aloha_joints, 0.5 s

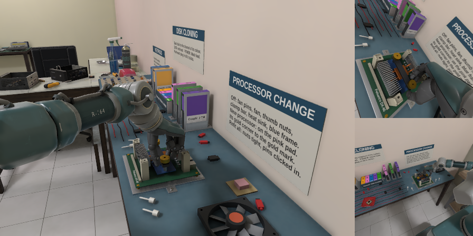R joints 88 65 -95 108 75 -49 20, 556 -202 67, 0 0 -100, 88 47 0, 34, tips 15 22 125, 24 71 126, 6 71 125, -10 41 65, -21 39 59. Torso joints 607. Base. Camera 371 -772 429, 34 86 -38, 93 -37 -1
[1.533, 1.127, -1.656, 1.879, 1.306, -0.848, 0.351, 0.35, 0.015, 0.022, 0.125, 0.024, 0.071, 0.126, 0.006, 0.071, 0.125, -0.010, 0.041, 0.065, -0.021, 0.039, 0.059, 0.607, 0.000, 0.000, 0.000]

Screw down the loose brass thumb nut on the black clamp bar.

[1.434, 1.056, -1.499, 1.606, 1.916, -1.007, -0.742, 0.35, 0.015, 0.022, 0.125, 0.024, 0.072, 0.126, 0.006, 0.071, 0.125, -0.010, 0.041, 0.066, -0.021, 0.039, 0.059, 0.604, 0.000, 0.000, 0.000]
